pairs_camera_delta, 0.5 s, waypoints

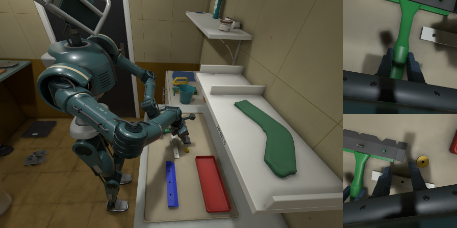R 58 131 860, 24 64 73, 52 56 -65, 34. L -46 99 952, 36 69 63, 10 64 -76, 26. Base. Camera 704, 5 -77 -63

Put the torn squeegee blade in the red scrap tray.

R: position x=+11 y=-2 z=+10 rotation rx=-0.8 ry=+16.8 rz=+12.9 | L: position x=+0 y=+0 z=+0 rotation rx=+0.1 ry=+0.0 rz=+0.0 grip=-26
